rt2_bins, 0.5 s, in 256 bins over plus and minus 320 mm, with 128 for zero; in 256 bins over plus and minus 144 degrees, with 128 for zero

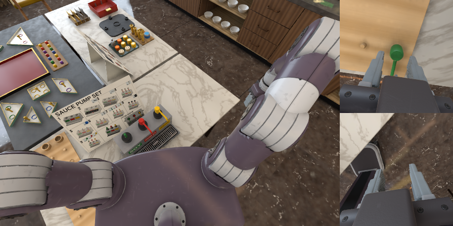R 329 -455 1071, 0 0 -100, 1 -100 0, 48. L 58 316 847, 1 -1 -100, 55 -83 1, 46. Base. Camera 2 -8 1701, 46 -7 -88, -15 -99 0

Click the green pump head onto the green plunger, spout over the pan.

0 128 128 128 128 128 128 123 127 127 127 128 128 128 130 128 128 128
